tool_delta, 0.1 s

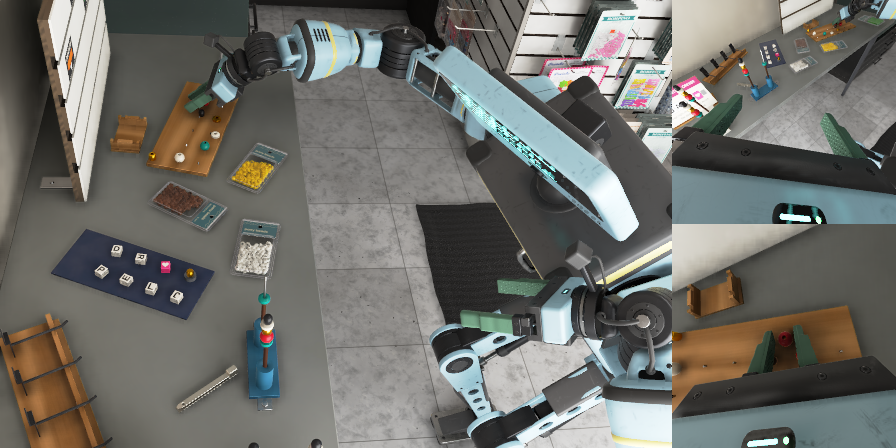R -208 1005 1297, -72 69 5, 8 1 100, 27. L 293 760 601, -76 50 43, 61 30 74, 110. Base. Camera 1832, 8 72 69, 99 -11 0

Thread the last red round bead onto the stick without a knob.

R500500500500500500493 B500500500
